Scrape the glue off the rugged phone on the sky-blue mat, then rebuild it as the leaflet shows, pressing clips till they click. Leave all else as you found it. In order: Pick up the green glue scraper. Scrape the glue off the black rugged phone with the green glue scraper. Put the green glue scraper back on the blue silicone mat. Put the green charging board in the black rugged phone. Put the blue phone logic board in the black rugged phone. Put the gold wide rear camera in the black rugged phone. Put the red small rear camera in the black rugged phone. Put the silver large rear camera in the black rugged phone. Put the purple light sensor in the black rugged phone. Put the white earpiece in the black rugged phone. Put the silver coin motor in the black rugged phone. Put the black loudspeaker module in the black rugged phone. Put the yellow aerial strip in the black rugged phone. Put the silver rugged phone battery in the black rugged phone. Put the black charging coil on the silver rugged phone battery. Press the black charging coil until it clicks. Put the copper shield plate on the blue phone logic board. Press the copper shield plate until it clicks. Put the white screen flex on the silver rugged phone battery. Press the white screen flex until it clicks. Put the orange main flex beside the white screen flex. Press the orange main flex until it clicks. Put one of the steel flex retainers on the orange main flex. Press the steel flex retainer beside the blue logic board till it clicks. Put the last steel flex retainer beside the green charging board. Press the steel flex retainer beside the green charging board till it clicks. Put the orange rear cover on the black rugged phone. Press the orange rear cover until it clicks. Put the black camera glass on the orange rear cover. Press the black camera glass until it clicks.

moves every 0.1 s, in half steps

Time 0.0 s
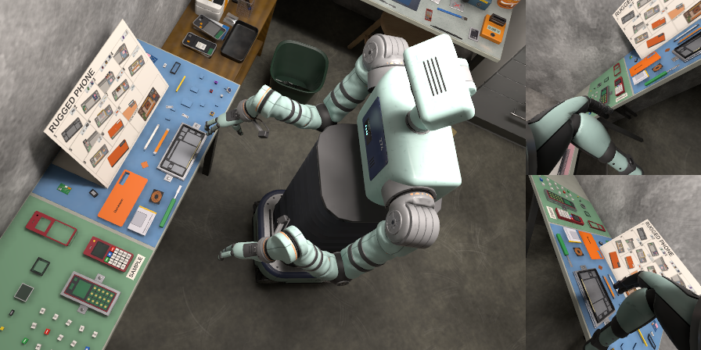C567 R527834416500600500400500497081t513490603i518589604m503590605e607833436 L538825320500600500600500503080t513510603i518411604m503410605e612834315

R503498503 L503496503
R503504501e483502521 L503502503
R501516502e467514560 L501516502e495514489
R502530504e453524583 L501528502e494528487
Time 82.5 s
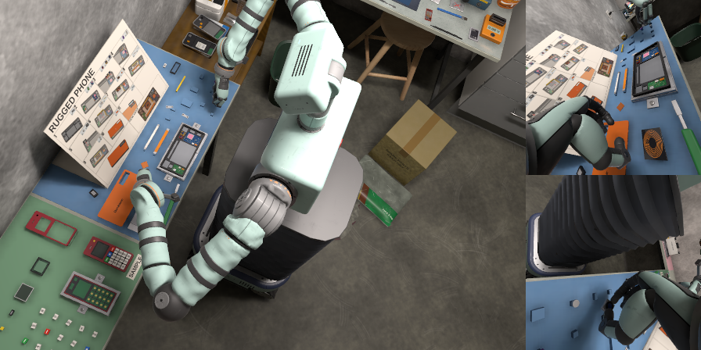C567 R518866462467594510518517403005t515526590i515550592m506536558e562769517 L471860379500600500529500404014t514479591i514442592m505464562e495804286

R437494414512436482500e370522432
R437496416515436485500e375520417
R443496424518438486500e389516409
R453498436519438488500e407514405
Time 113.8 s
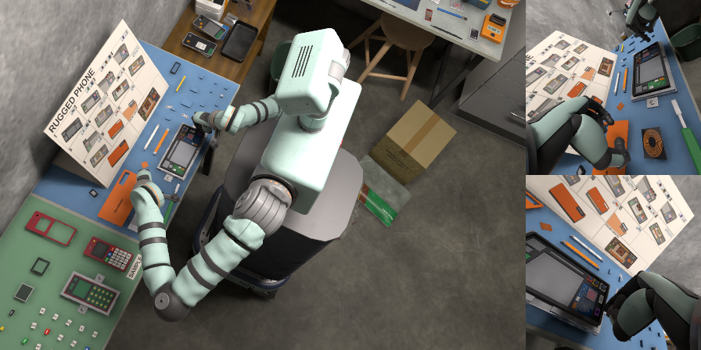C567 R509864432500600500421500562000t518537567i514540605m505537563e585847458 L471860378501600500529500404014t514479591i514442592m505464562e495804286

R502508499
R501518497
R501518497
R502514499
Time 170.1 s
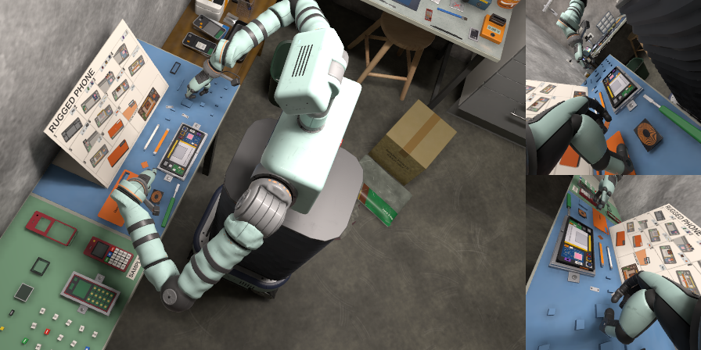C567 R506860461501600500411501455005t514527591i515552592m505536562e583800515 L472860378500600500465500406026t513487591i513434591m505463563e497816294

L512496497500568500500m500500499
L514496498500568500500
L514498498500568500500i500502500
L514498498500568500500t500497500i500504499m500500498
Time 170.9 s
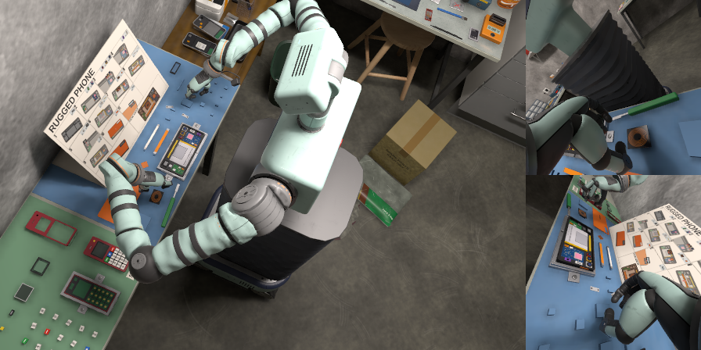C567 R506860461501600500411501455005t514527591i515552592m505536562e583800515 L477861377500600501403500476022t513485590i514436591m505463562e478804310

L508532499501564502500
L506532499499558503500
L504524498498544501500
L504514498500526500500
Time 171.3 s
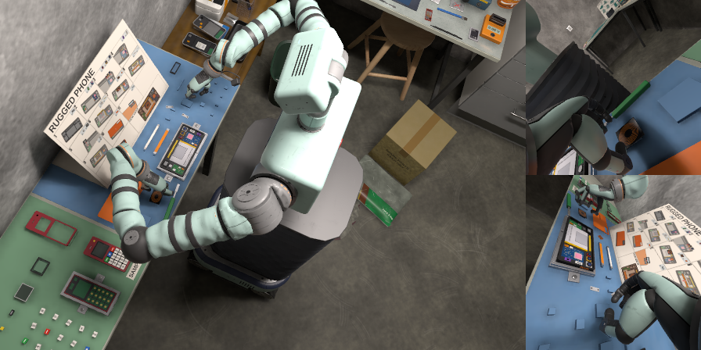C567 R506860461501600500411501455005t514527591i515552592m505536562e583800515 L478868377500600500402500522023t513485590i514436591m505463562e474801320

L504504498501512502500
hold
L502498499500500500500
hold
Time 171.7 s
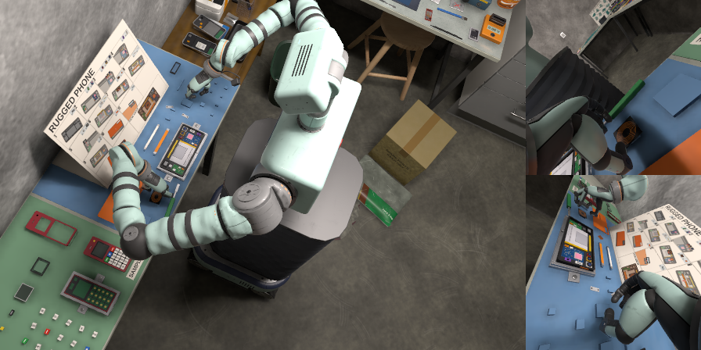C567 R506860461501600500411501455005t514527591i515552592m505536562e583800515 L478870377500600500405500530023t513485590i514436591m505463562e473801322

hold
L501500497
L502502495
L501506493
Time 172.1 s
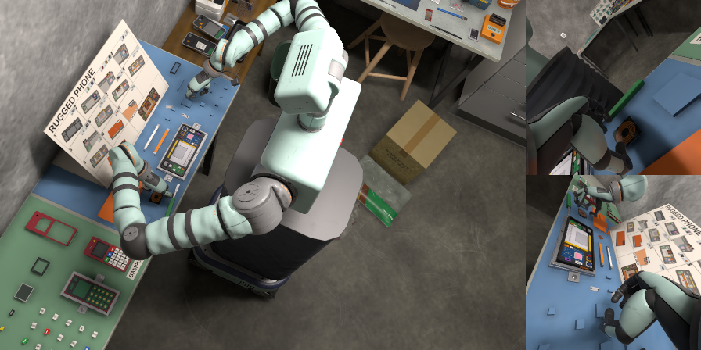C567 R506860461501600500411501455005t514527591i515552592m505536562e583800515 L478871377500600500405500530023t513485590i514436591m505463562e473801322

L501510493
L500512496
L501512497
L501508497
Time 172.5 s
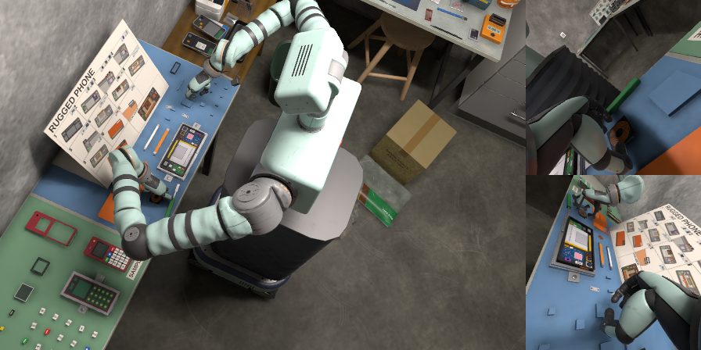C567 R506860461501600500411501455005t514527591i515552592m505536562e583800515 L478874376500600500405500530023t513485590i514436591m505463562e474802322

L501504497
hold
hold
hold
Lt501496500i501505500
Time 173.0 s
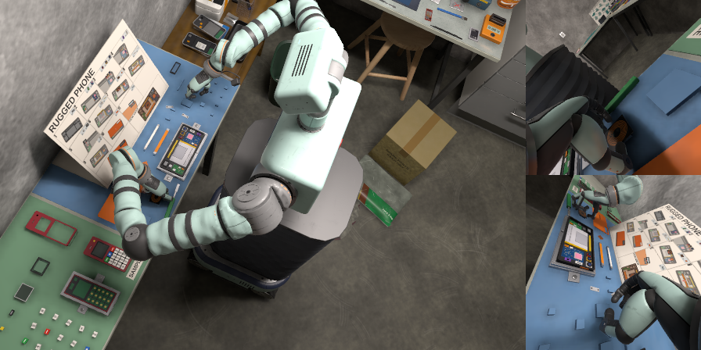C567 R506860461501600500411501455005t514527591i515552592m505536562e583800515 L478874376500600500405500530023t513485590i514436591m505463562e474803322

hold
Li500505500
Lt500498500i500505500
Lt500502500i499500500
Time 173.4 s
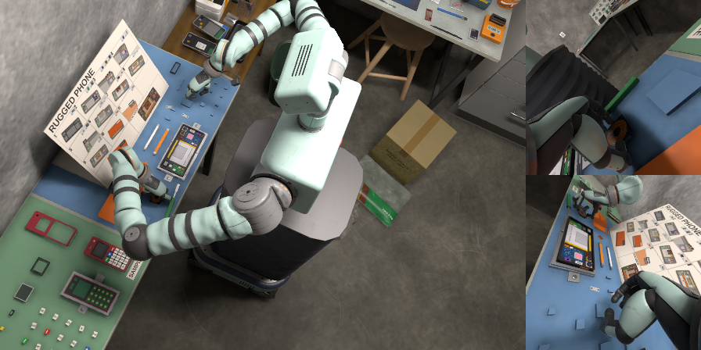C567 R506860461501600500411501455005t514527591i515552592m505536562e583800515 L478874376500600500405500530018t514482591i514440591m505463562e474803322

Lt499500499i500502499m500500499
L500494500m500500497
L502488499t500498500i500503500
L504480505m500500497
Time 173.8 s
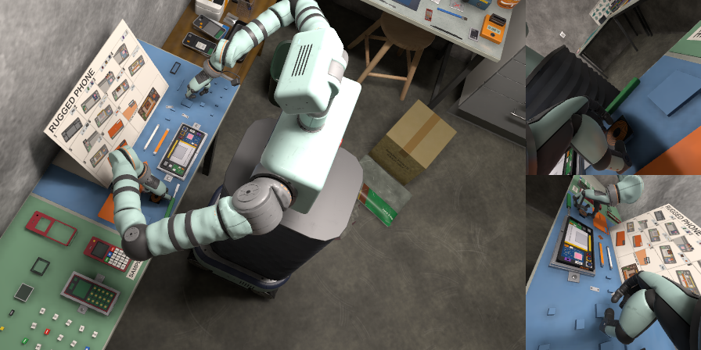C567 R506860461501600500411501455005t514527591i515552592m505536562e583800515 L478873376500600500405500530018t513483591i514441592m505463560e474802321

L508472514
L515472530500502500500t500498499m500500498
L521482550500504500500e498510540
L529490568500506500500e499518559
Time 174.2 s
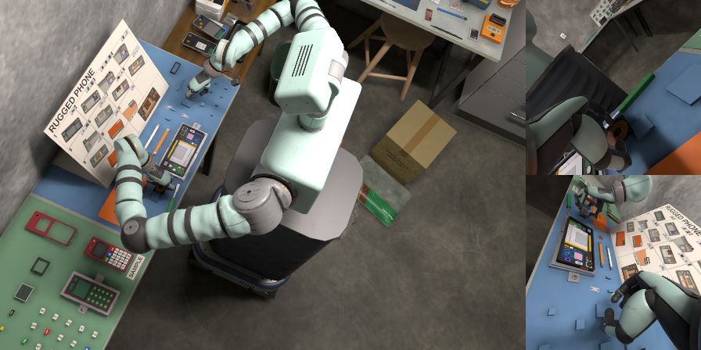C567 R506860461501600500411501455005t514527591i515552592m505536562e583800515 L481869383500600500405500532018t514482591i514441592m505463558e473802326

L534494579500506500500
L537496586500506500500
L538498588502508499500
L537498580502508499500
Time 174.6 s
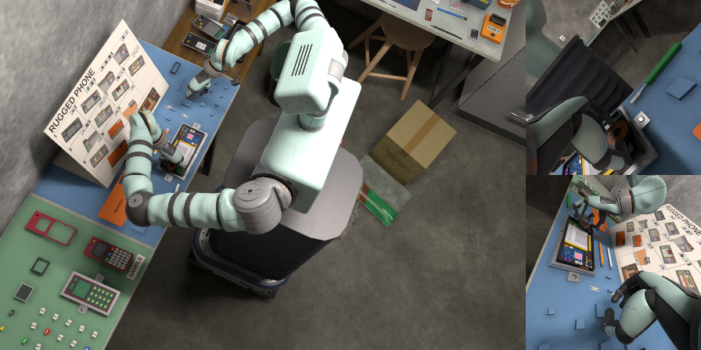C567 R506860461501600500411501455005t514527591i515552592m505536562e583800515 L490869403501600500407501537018t514482591i514441592m505463557e474805344

L532500569
L525504552501502502500
L515506535
L508506518503502501500
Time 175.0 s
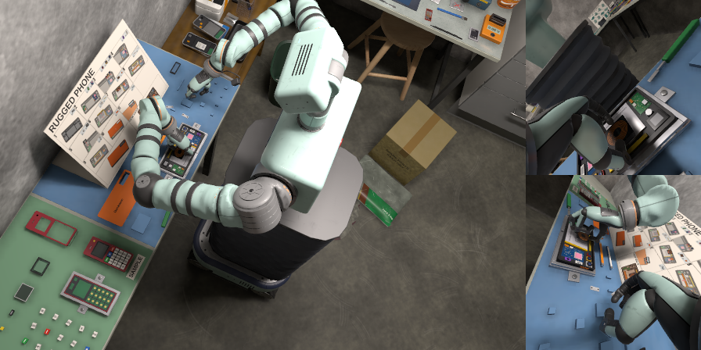C567 R506860461501600500411501455005t514527591i515552592m505536562e583800515 L494870414500600500408500539018t514482591i514441592m505463557e477806356

hold
hold
hold
hold
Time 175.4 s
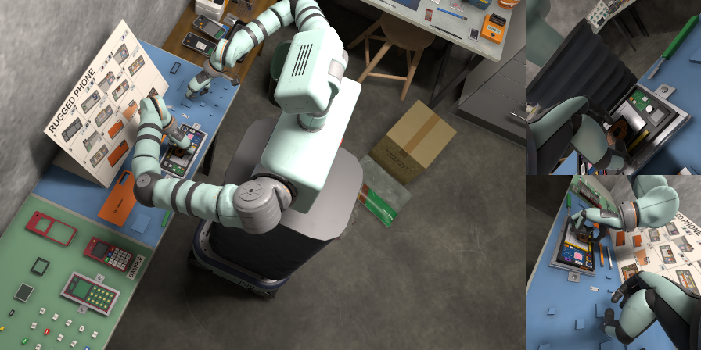C567 R506860461501600500411501455005t514527591i515552592m505536562e583800515 L494870415500600501408500540018t514482591i514441592m505463557e478807357

L501500497493500499500
L501502497488500498500
L500500500
L502500499498502501500
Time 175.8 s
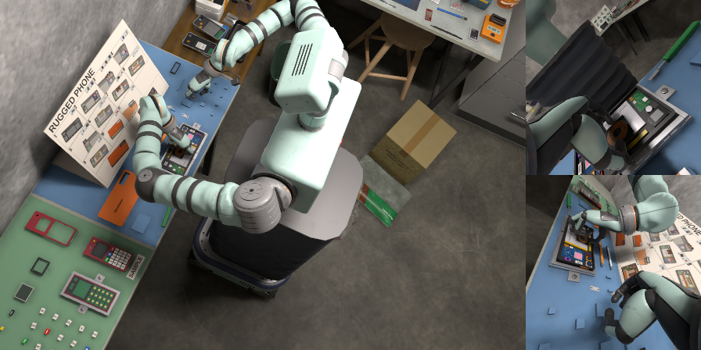C567 R506860461501600500411501455005t514527591i515552592m505536562e583800515 L494871415500600495408502540018t514482591i514441592m505463557e478806360

L501500497498502501500
hold
hold
Lt500499500
Lt500499500i500501500
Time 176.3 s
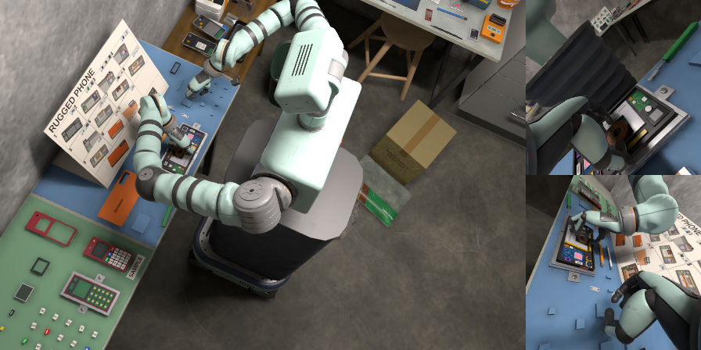C567 R506860461501600500411501455005t514527591i515552592m505536562e583800515 L494871414500600494408502540018t514482591i514441592m505463557e479806361

Lt500501500i500499500
Lt500502500i500498500
Lt500503500i500497500
Li500496500m500500502
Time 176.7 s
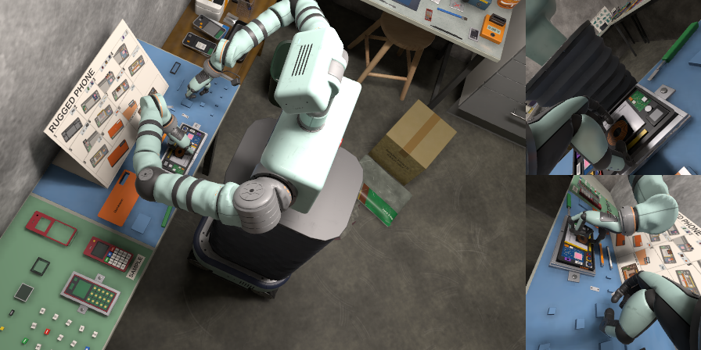C567 R506860461501600500411501455005t514527591i515552592m505536562e583800515 L494871414500600494408502540020t514484591i514439592m505463557e479806361

Li500497499m500500504
hold
Lm500500503
hold
L501496497
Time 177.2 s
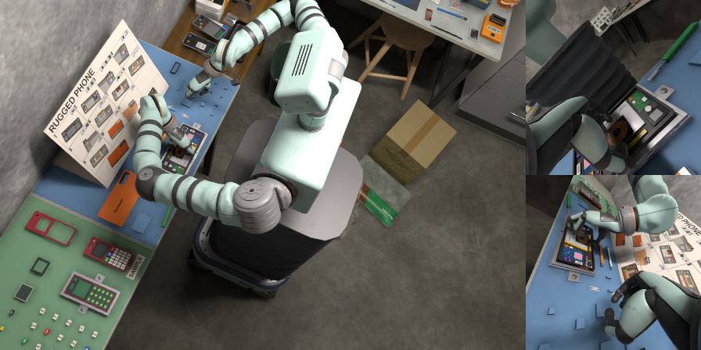C567 R506860461501600500411501455005t514527591i515552592m505536562e583800515 L494871414500600494408502540023t514485591i514436591m505463562e479806361

L501492497
L501488497
L503486497506498499500
L506488498511498500500
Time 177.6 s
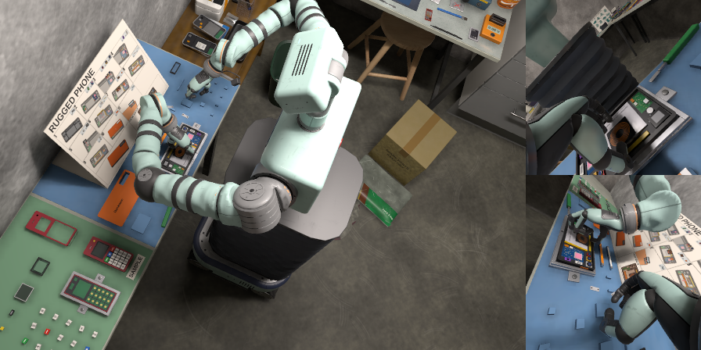C567 R506860461501600500411501455005t514527591i515552592m505536562e583800515 L494870415500600496408502540023t514485591i514436591m505463562e478805359

L505496496507498501500
L501502497504500500500
hold
hold
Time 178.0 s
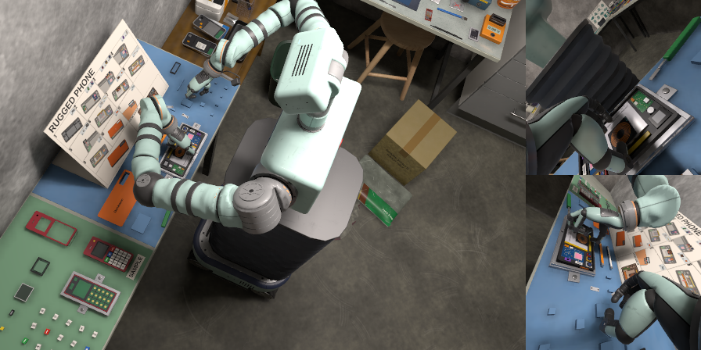C567 R506860461501600500411501455005t514527591i515552592m505536562e583800515 L495870415500600500408500539023t514485591i514436591m505463562e478806357

hold
Lt500496499i500503500
Lt500494499i500505500
Li500505500
Lt500497500i500505500
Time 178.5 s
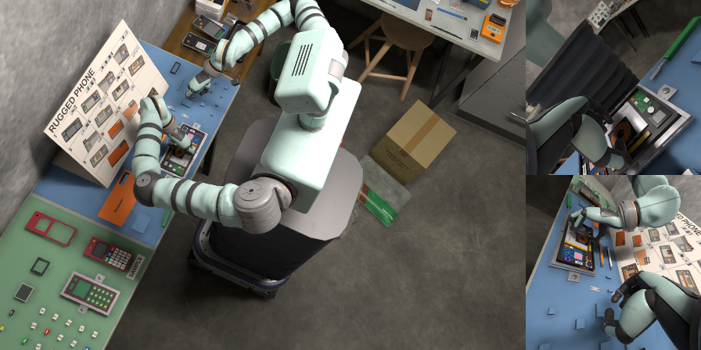C567 R506860461501600500411501455005t514527591i515552592m505536562e583800515 L495870415500600500408500540016t514481590i514440591m505463562e478806357

Li501505500
Lt500499500i500505500
Lt500498500i500505500
Lt501497500i501505500
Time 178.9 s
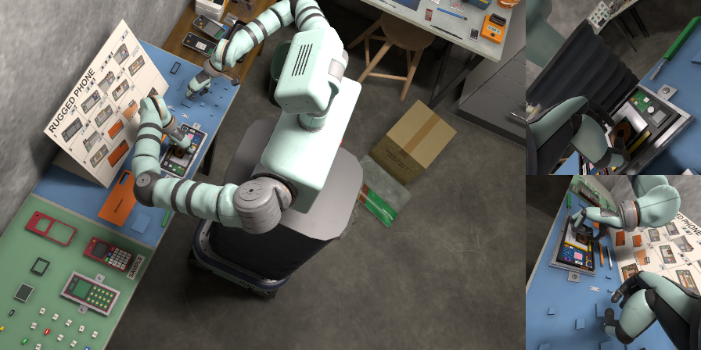C567 R506860461501600500411501455005t514527591i515552592m505536562e583800515 L495870415500600500408500540012t514479590i514445592m505463562e478806357

Lt501496500i501505500
Lt501496500i501505500
Lt500496500i500505500
Lt500497500i500505500
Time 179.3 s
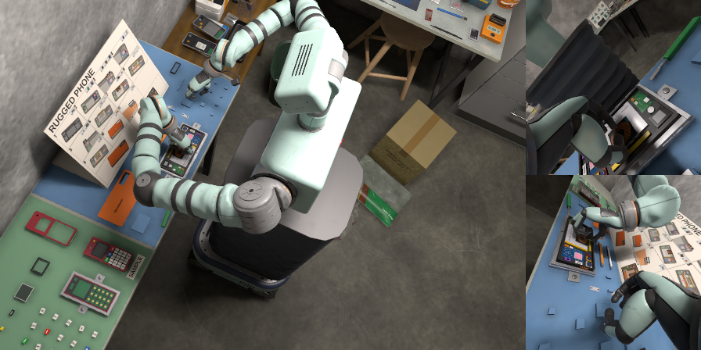C567 R506860461501600500411501455005t514527591i515552592m505536562e583800515 L495870415500600500408500540004t515474591i516452592m505463562e478806357

Lt500497500i501505500
Lt500497500i501504500
Lt500496500
Lt500495500
